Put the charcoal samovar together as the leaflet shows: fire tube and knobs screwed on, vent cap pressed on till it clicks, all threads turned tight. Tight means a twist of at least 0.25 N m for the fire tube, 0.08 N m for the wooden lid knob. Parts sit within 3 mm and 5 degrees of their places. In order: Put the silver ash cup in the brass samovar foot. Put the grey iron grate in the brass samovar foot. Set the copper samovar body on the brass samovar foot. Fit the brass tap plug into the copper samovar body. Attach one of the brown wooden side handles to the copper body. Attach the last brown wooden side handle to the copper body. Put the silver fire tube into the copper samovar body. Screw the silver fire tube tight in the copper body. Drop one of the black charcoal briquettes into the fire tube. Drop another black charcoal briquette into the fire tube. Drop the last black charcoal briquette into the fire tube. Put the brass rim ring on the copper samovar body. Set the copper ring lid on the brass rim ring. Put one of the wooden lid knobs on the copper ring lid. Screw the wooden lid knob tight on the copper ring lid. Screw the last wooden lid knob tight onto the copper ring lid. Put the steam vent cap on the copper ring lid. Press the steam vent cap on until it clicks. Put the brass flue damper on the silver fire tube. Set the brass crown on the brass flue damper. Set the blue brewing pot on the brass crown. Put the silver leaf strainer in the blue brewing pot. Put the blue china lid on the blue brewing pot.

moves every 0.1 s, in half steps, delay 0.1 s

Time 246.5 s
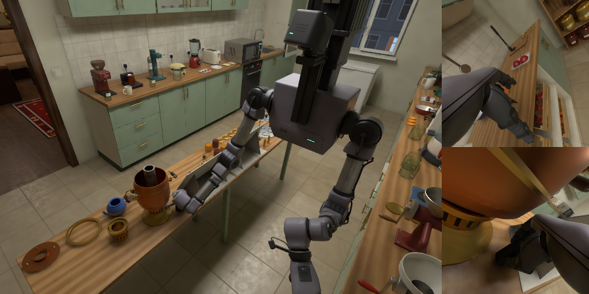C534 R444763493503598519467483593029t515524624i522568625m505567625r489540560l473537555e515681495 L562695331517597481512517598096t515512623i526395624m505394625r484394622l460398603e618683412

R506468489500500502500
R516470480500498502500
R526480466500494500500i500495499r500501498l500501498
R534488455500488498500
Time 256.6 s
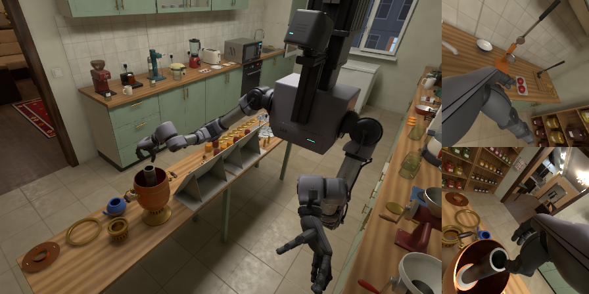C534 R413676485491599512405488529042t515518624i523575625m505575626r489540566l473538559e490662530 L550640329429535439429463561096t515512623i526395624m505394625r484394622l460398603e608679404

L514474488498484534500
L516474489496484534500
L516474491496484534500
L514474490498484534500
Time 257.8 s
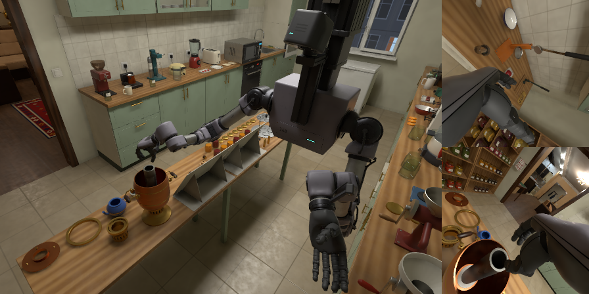C534 R413676485491599512405488529042t515518624i523575625m505575626r489540566l473538559e490662530 L561620321453479414461418541096t515512623i526395624m505394625r484394622l460398603e612675394

L512474490498484534500
L512472488498486532500
L512472488498484534500
L510470488496484534500
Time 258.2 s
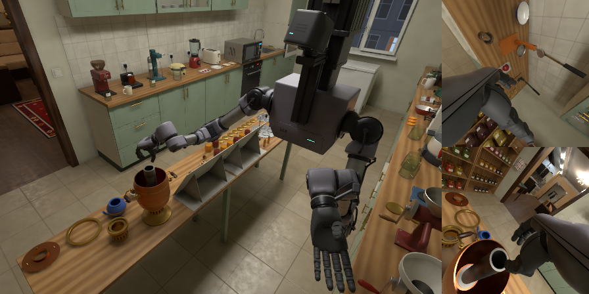C534 R413676485491599512405488529042t515518624i523575625m505575626r489540566l473538559e490662530 L564613318471468410478411539096t515512623i526395624m505394625r484394622l460398603e609673391

L506474489496486534500
L504476489496486536500
L502478488496486536500
L496482489496488534500
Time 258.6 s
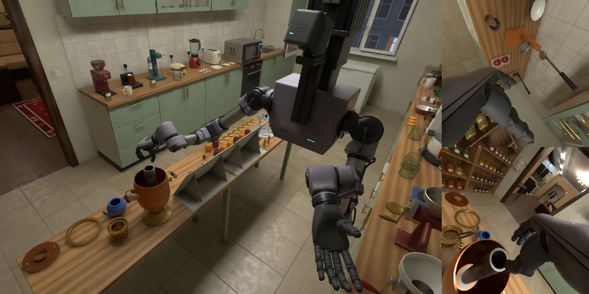C534 R413676485491599512405488529042t515518624i523575625m505575626r489540566l473538559e490662530 L566608315488460409496409540096t515512623i526395624m505394625r484394622l460398603e606671390

L494484489496488534500
L494484489496490536500
L492482488494490535500
L492482488494488534500
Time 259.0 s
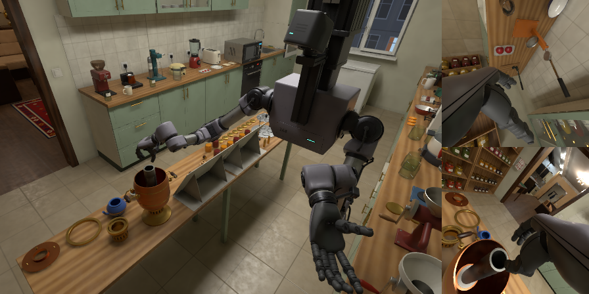C534 R413676485491599512405488529042t515518624i523575625m505575626r489540566l473538559e490662530 L566603313510457410519412544096t515512623i526395624m505394625r484394622l460398603e598668390

L492484490496488534500
L494482489496490536500
L494482487496490536500
L494482487494488535500
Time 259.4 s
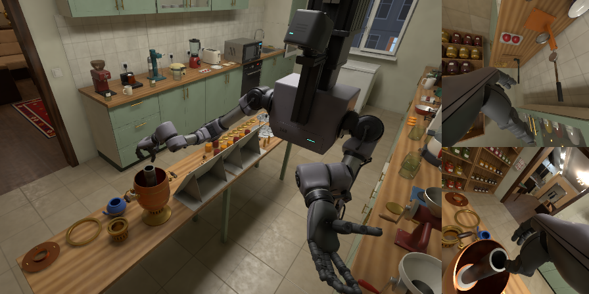C534 R413676485491599512405488529042t515518624i523575625m505575626r489540566l473538559e490662530 L565600310529459414537422550096t515512623i526395624m505394625r484394622l460398603e592664389

L492482488494488535500
L492480488496490536500
L494480489496490536500
L494480487494488535500
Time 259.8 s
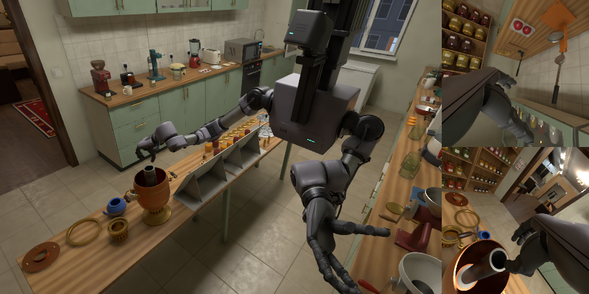C534 R413676485491599512405488529042t515518624i523575625m505575626r489540566l473538559e490662530 L564596307547466419552436557096t515512623i526395624m505394625r484394622l460398603e587659388

L494480489494488535500
L494480489496490536500
L494480487496490536500
L494480487494490534500
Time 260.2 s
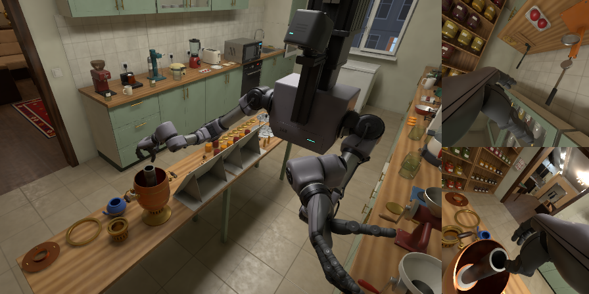C534 R413676485491599512405488529042t515518624i523575625m505575626r489540566l473538559e490662530 L564592305560476424561452563096t515512623i526395624m505394625r484394622l460398603e583655386

L496480489494490534500
L500478490496490536500
L503478492494490535500
L511476496492492535500
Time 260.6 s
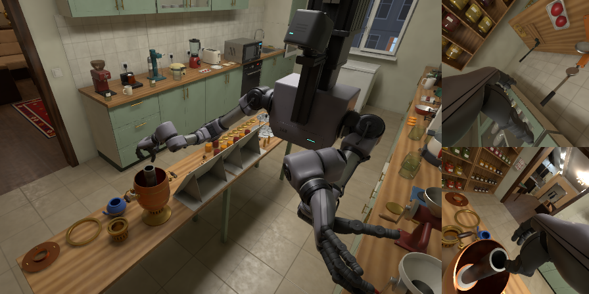C534 R413676485491599512405488529042t515518624i523575625m505575626r489540566l473538559e490662530 L564588303572493431566475571096t515512623i526395624m505394625r484394622l460398603e579647382

L516474501492492535500
L522472502494492535500
L522474504493494531500
L514486502495498517500
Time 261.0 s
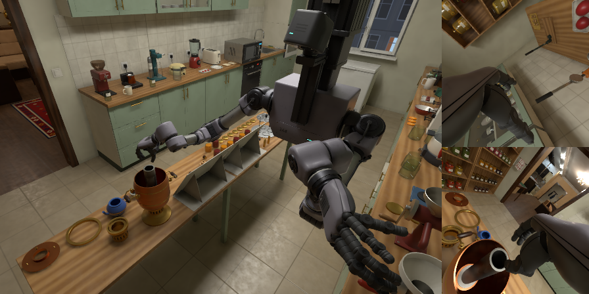C534 R413676485491599512405488529042t515518624i523575625m505575626r489540566l473538559e490662530 L567583303576507435565495576096t515512623i526395624m505394625r484394622l460398603e579644379

L506496501499500506500
hold
hold
L510488504495496515500
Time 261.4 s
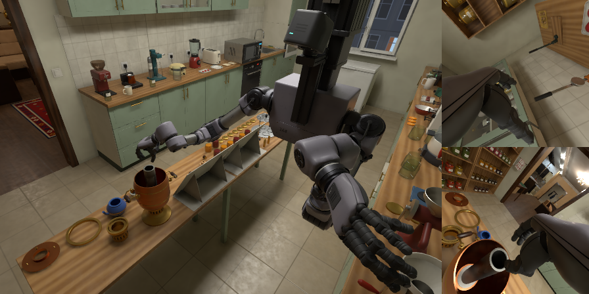C534 R413676485491599512405488529042t515518624i523575625m505575626r489540566l473538559e490662530 L569582303576512436565501576096t515512623i526395624m505394625r484394622l460398603e580643377

L521476506493494531500
L528470505492494535500
L528470505492494535500
L528472505492494535500
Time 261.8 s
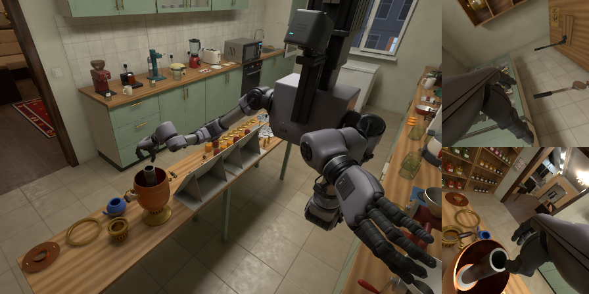C534 R413676485491599512405488529042t515518624i523575625m505575626r489540566l473538559e490662530 L573577304574525438559519578096t515512623i526395624m505394625r484394622l460398603e582639373

L528472505492492537500
L528472505492492537500
L530472505492492537500
L530472505492494535500
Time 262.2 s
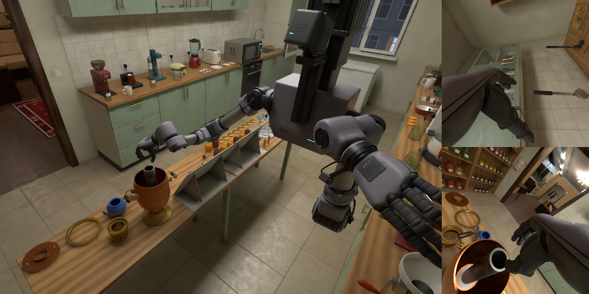C534 R413676485491599512405488529042t515518624i523575625m505575626r489540566l473538559e490662530 L579572305568541439547539579096t515512623i526395624m505394625r484394622l460398603e585634368

L529472507492494535500
L527472507492494535500
L528472505492492535500
L530472505492492535500
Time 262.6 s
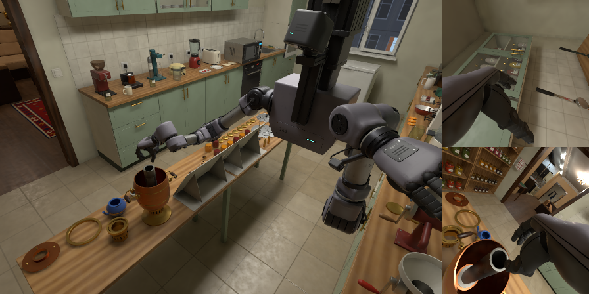C534 R413676485491599512405488529042t515518624i523575625m505575626r489540566l473538559e490662530 L585566307558554439530555578096t515512623i526395624m505394625r484394622l460398603e589628362

L530474505492494537500
L530474505492494537500
L529472507492492535500
L527476507493492531500
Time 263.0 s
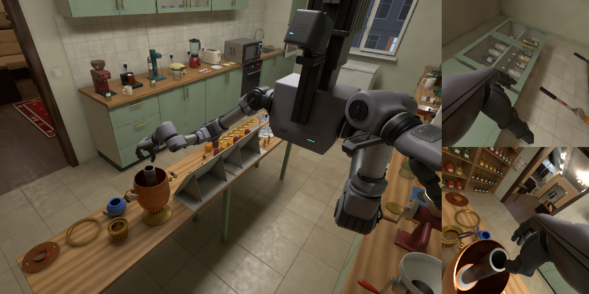C534 R413676485491599512405488529042t515518624i523575625m505575626r489540566l473538559e490662530 L591561308545565438509565575096t515512623i526395624m505394625r484394622l460398603e595622358

L524478504493494527500
L516486503494496521500
L510492502496498513500
L506496501
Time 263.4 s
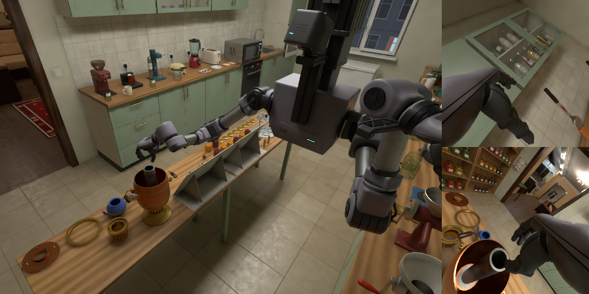C534 R413676485491599512405488529042t515518624i523575625m505575626r489540566l473538559e490662530 L595557309534569436494569572096t515512623i526395624m505394625r484394622l460398603e598618355

hold
hold
hold
B499499501
B498495503
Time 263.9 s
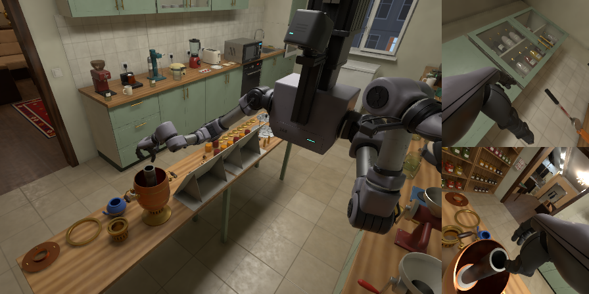C534 R413676485491599512405488529042t515518624i523575625m505575626r489540566l473538559e490662530 L596556309534569436493570571096t515512623i526395624m505394625r484394622l460398603e599618355

B496490506
B494484509
B491479512
B489474515
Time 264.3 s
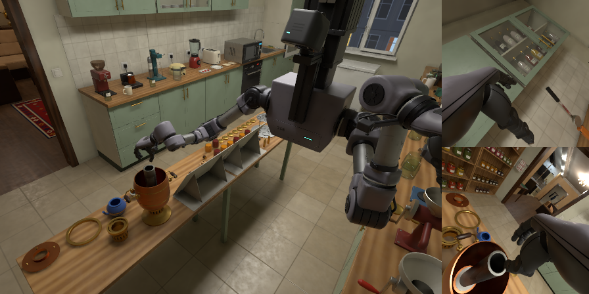C534 R409676486491599512404488526042t515518624i523575625m505575626r489540566l473538559e486662533 L597556315535569437491570571096t515512623i526395624m505394625r484394622l460398603e599618361

B488469517
B487465520
B484460523
B483457526
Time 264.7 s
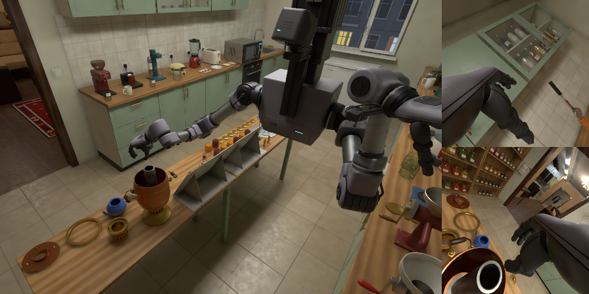C534 R401676489490599512403488520042t515518624i523575625m505575626r489540566l473538559e474662541 L598556330539569439487570571096t515512623i526395624m505394625r484394622l460398603e598618376

B482452528
B480447530
B478444532
B478443533
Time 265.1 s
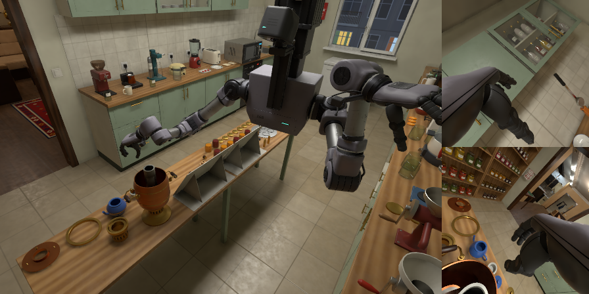C534 R388676493489599511401488512042t515518624i523575625m505575626r489540566l473538559e457662550 L600557352545569443480569569096t515512623i526395624m505394625r484394622l460398603e595618398

B478440535
B476436537
L498502502 B475435537
B475434538
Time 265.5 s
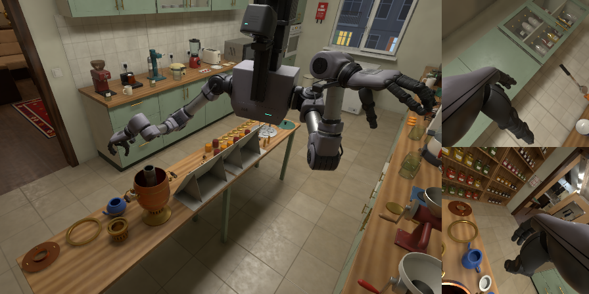C534 R373676495488599509401488500042t515518624i523575625m505575626r489540566l473538559e434662560 L598556379551569448473569567096t515512623i526395624m505394625r484394622l460398603e588618424

B475433539
B475431540
B474431540
B475432539
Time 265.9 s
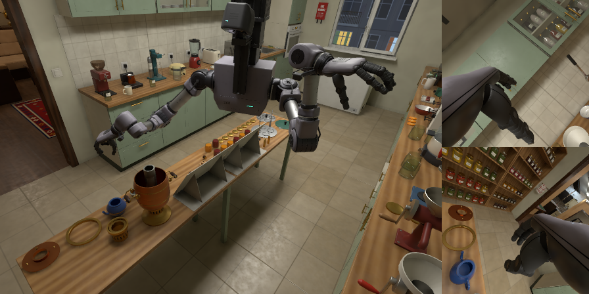C534 R356676496487599508401488488042t515518624i523575625m505575626r489540566l473538559e409662567 L594557408556569455465569563096t515512623i526395624m505394625r484394622l460398603e578618451

B475433539
B475433539
B475434539
B476437536
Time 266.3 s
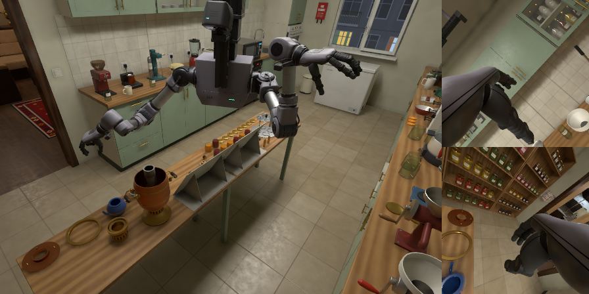C534 R339676494486599506403488477042t515518624i523575625m505575626r489540566l473538559e383662572 L586557435561569462458569558096t515512623i526395624m505394625r484394622l460398603e565618476

B477439535
B478441534
B479444532
B480448530
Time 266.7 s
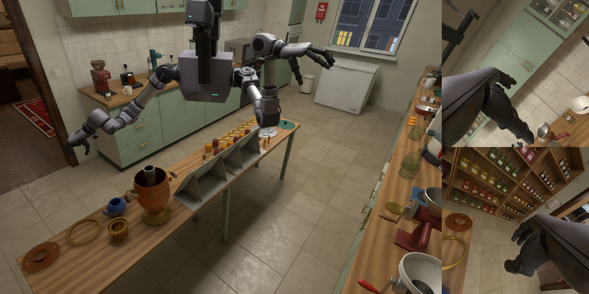C534 R324676491486599505406488467042t515518624i523575625m505575626r489540566l473538559e360662573 L576557458565569469452569553096t515512623i526395624m505394625r484394622l460398603e551618497

B481451529
B482455526
B484460523
B486465521
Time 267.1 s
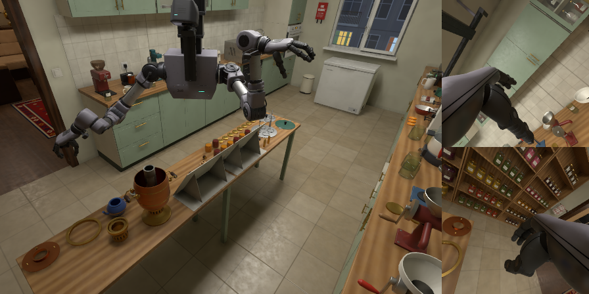C534 R313676488485599504409488459042t515518624i523575625m505575626r489540566l473538559e343662573 L567557475567569474448569549096t515512623i526395624m505394625r484394622l460398603e539618512

B488468519
B489473515
B491479512
B494484509
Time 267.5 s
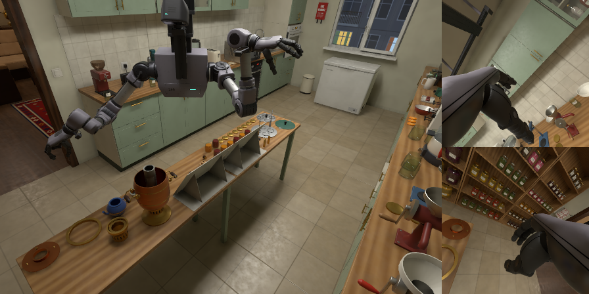C534 R307676486485599503411488455042t515518624i523575625m505575626r489540566l473538559e332662572 L560557486569569477445569547096t515512623i526395624m505394625r484394622l460398603e531618521

B496489507
B498495504
hold
hold
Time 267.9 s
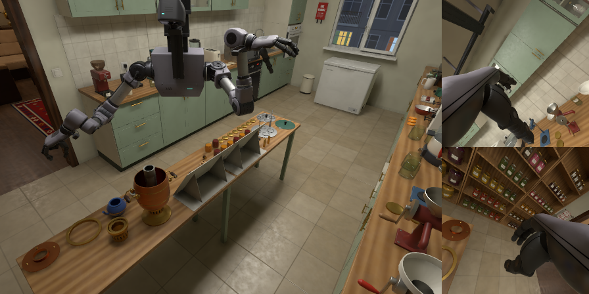C534 R306676485485599503412488454042t515518624i523575625m505575626r489540566l473538559e329662571 L559556488569569478445570546096t515512623i526395624m505394625r484394622l460398603e529618523

hold
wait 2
R500504500 L500504500
R500512500e500512500 L500512500e500512500
R500522500e500524500 L500522500e500522500
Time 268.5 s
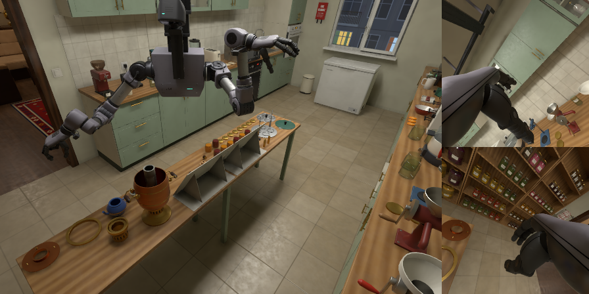C534 R306676485485599503412488454042t515518624i523575625m505575626r489540566l473538559e329662571 L559557488569569478445570546096t515512623i526395624m505394625r484394622l460398603e529618523

R500532500e498534500 L500532500e498532498
R500538500e498538500 L500538500e500538500
R500546500e502544502 L500546500e502546502
R500552500e504546503 L500552500e503552505
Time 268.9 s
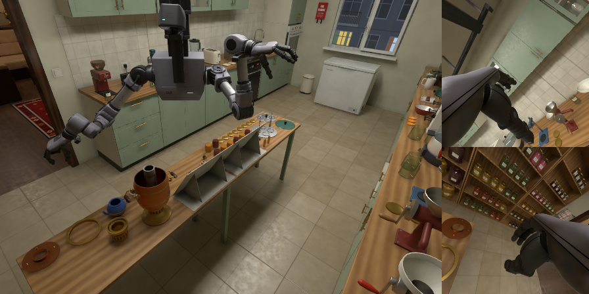C534 R306684484485599503412488454042t515518624i523575625m505575626r489540566l473538559e330672571 L559565488569569478445570546096t515512623i526395624m505394625r484394622l460398603e530628523

R500546500e502542502 L500546500e502546502
R500542500e500542500 L500542500e500540500
R500540500e500542500 L500540500e500540500
R500544500e500544500 L500544500e500544500
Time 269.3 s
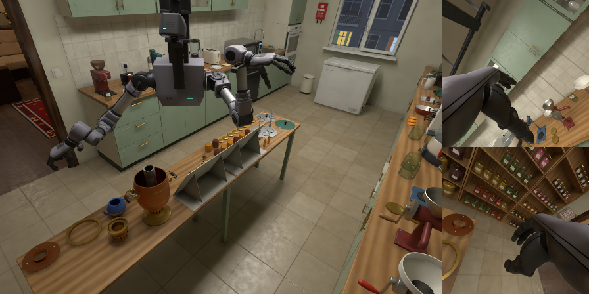C534 R306694484485599503412488454042t515518624i523575625m505575626r489540566l473538559e330681571 L559575488569569478445570546096t515512623i526395624m505394625r484394622l460398603e530638523

R500542500e500542500 L500542500e500542500
R500540500e500540500 L500540500e500540500
R500542500e500540500 L500540500e500540500
R500540500e500540500 L500540500e500540500
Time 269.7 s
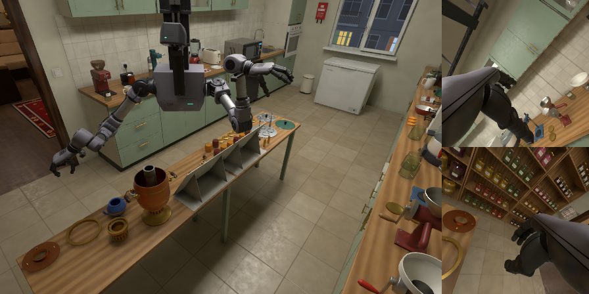C534 R306704484485599503412488454042t515518624i523575625m505575626r489540566l473538559e330690571 L559584488569569478445570546096t515512623i526395624m505394625r484394622l460398603e530647523

R500538500e498538500 L500538500e500538500
R500540500e500540500 L500540500e500540500
R500540500e500542500 L500540500e500540500
R500540500e500540500 L500540500e500540500
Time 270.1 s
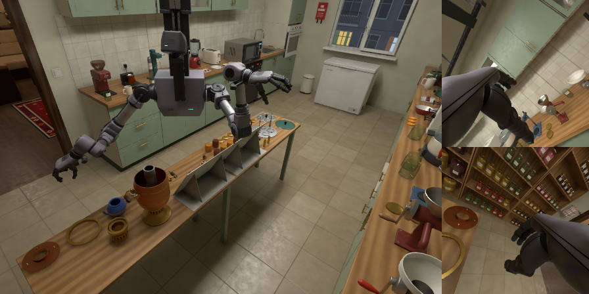C534 R306713485485599503412488454042t515518624i523575625m505575626r489540566l473538559e330699571 L559593488569569478445570546096t515512623i526395624m505394625r484394622l460398603e530656523

R500538500e500540500 L500538500e500538500
R500540500e500540500 L500540500e500540500
R500540500e500540500 L500540500e500540500
R500540500e500540500 L500540500e500542500
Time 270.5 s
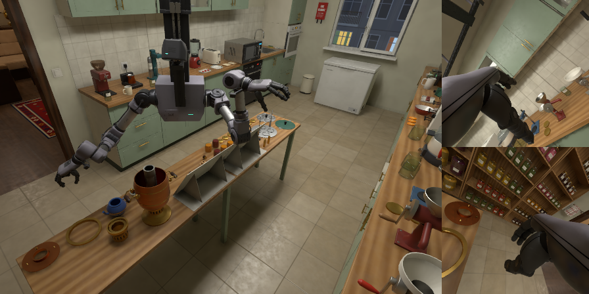C534 R306720485485599503412488454042t515518624i523575625m505575626r489540566l473538559e330706571 L559601488569569478445570546096t515512623i526395624m505394625r484394622l460398603e530662523

R500538500e500538500 L500538500e498538500
R500536500e500538500 L500538500e498538500
R500538500e500540500 L500538500e500538500
R500538500e500540500 L500538500e500538500
